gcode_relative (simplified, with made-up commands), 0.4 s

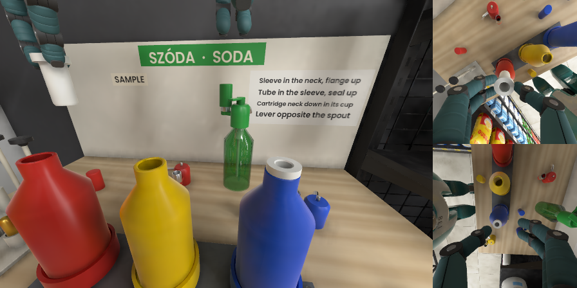R 376 -22 367, 0 1 -100, 100 -1 0, 44, tips 0 -31 146, 12 30 147, -12 30 147. L 414 196 333, -1 0 -100, -65 -76 0, 26, tips 0 22 145, 12 -21 146, -12 -21 146. Base. Camera 200 -1 301, 93 -1 -37, -1 -100 0

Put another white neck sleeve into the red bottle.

T1 G91 G1 X0.0 Y0.0 Z0.0 A0.0 B0.0 C0.0 S43.8
T2 G91 G1 X0.0 Y0.0 Z0.0 A0.0 B0.0 C0.0 S11.1
M100 (base) 9.4 -44.8 10.6
